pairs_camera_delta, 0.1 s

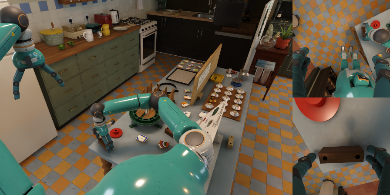R -237 253 1008, -1 82 57, 69 42 -59, 105, tips 0 -62 145, 12 61 147, -12 61 147. L -388 -33 659, -1 82 57, 86 -28 43, 126, tips 0 75 145, 12 -74 147, -12 -74 147. Base. Camera 803, 1 -82 -57

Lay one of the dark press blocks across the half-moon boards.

R: position x=+0 y=+0 z=+0 grip=-3 thumb thumb_x=+0 thumb_y=+4 thumb_z=+0 index index_x=+0 index_y=-4 index_z=+0 middle middle_x=+0 middle_y=-4 middle_z=+0 | L: position x=+0 y=+0 z=+0 | base forward=+0 left=+0 turn_left=+0.0
